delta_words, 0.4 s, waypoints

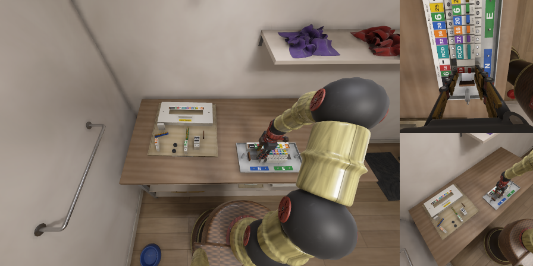R 366 858 410, 1 100 0, 1 0 -100, 44. Base. Camera 1759, 0 84 54, 100 0 0

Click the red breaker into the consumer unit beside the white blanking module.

R left 1 up 6 near 1 ccw 1 open 11 B500500500
